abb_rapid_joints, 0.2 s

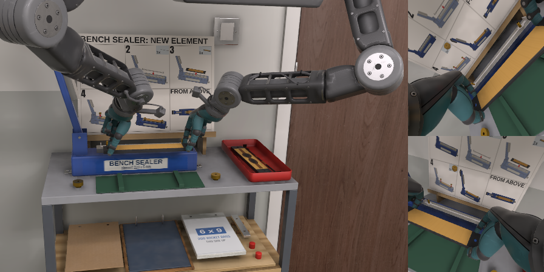R joints -33 12 -52 111 -45 -46 72, 183 74 101, 1 36 -93, 100 0 1, 22, tips 15 21 124, 16 73 126, 6 44 65, -10 41 57. L joints -53 36 -22 127 133 56 -122, 184 286 99, 2 36 -93, -100 0 -2, 22, tips 15 -21 124, 16 -73 126, 6 -44 65, -10 -41 57. Torso joints 566. Base. Camera -1015 331 504, 93 -23 -29, -23 -97 4
T_ROB_R: MoveAbsJ [-33.0,11.8,-51.9,110.9,-45.0,-45.8,72.4], vmax, fine, tool0;
T_ROB_R: g_MoveTo 22.4;
T_ROB_R: Set_thumb [15.4,21.0,124.4];
T_ROB_R: Set_index [15.5,72.6,125.5];
T_ROB_R: Set_middle [6.5,44.1,65.0];
T_ROB_R: Set_ring [-9.9,41.0,57.5];
T_ROB_L: MoveAbsJ [-53.4,36.3,-22.0,127.2,133.4,56.4,-121.7], vmax, fine, tool0;
T_ROB_L: g_MoveTo 22.2;
T_ROB_L: Set_thumb [15.0,-21.4,124.3];
T_ROB_L: Set_index [15.5,-72.9,125.5];
T_ROB_L: Set_middle [6.4,-44.1,65.1];
T_ROB_L: Set_ring [-9.7,-41.1,57.2];
Set_torso [565.6];
Set_base [0.0,0.0,0.0];

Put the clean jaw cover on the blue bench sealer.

T_ROB_R: MoveAbsJ [-27.2,11.1,-51.0,111.5,-37.8,-49.2,68.4], vmax, fine, tool0;
T_ROB_R: g_MoveTo 7.4;
T_ROB_R: Set_thumb [16.0,29.2,123.1];
T_ROB_R: Set_index [16.3,64.6,124.3];
T_ROB_R: Set_middle [6.5,44.1,63.7];
T_ROB_L: MoveAbsJ [-46.6,36.1,-21.7,128.0,141.0,59.2,-128.3], vmax, fine, tool0;
T_ROB_L: g_MoveTo 7.2;
T_ROB_L: Set_thumb [15.8,-30.0,122.9];
T_ROB_L: Set_index [16.2,-65.6,123.9];
T_ROB_L: Set_middle [6.4,-45.1,63.1];
T_ROB_L: Set_ring [-9.7,-42.1,56.2];
